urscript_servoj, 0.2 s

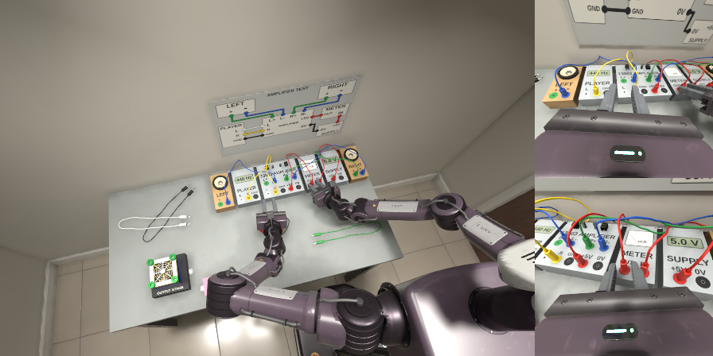R joints 57 -4 -120 49 9 -38 -77, 620 124 870, 81 29 -51, 34 -94 0, 27. L joints 57 68 -122 99 46 -25 -103, 532 339 954, 92 -5 -38, -6 -100 -1, 27. Torso joints 873. Base. Camera 85 419 2067, 45 -7 -89, -15 -99 0
servoj([1.0004, -0.0753, -2.0940, 0.8531, 0.1543, -0.6621, -1.3381]) # right
rq_move(193) # right
servoj([1.0026, 1.1891, -2.1245, 1.7364, 0.7960, -0.4450, -1.8033]) # left
rq_move(193) # left
set_torso([0.873])
set_base([0.000, 0.000, 0.0000])

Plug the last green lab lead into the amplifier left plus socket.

servoj([1.0156, -0.0368, -2.1039, 0.9413, 0.1718, -0.7090, -1.3465]) # right
servoj([1.0463, 1.2205, -2.1268, 1.7732, 0.6851, -0.4641, -1.8601]) # left
set_base([0.000, 0.000, 0.0003])
